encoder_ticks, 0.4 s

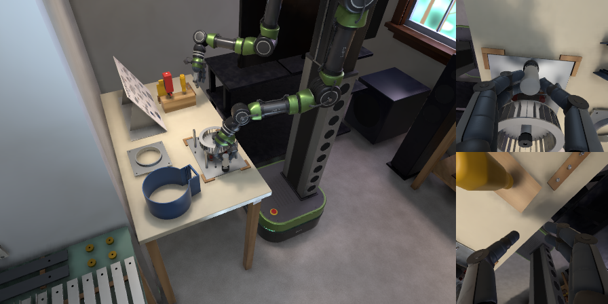R joints 42 -1 93 40 -92 91, 404 -418 943, 0 0 -100, -67 -74 0, 40, tips 0 -29 145, 12 28 147, -12 28 147. L joints -16 -5 87 -15 -45 -156, 481 124 889, 0 0 -100, 100 0 0, 21, tips 0 18 146, 12 -20 147, -12 -19 146. Torso joints 823. Base. Camera 852 984 1867, -29 -64 -71, -91 40 1
2528,2031,3111,2503,1004,3086,40,0,-29,145,12,28,147,-12,28,147,1862,1996,3043,1876,1534,269,21,0,18,146,12,-20,147,-12,-19,146,823,0,0,2048

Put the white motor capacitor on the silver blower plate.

2528,2031,3111,2503,1004,3086,40,0,-29,145,12,28,147,-12,28,147,1867,2000,3029,1883,1544,265,6,0,9,143,12,-10,144,-12,-12,144,823,0,0,2048
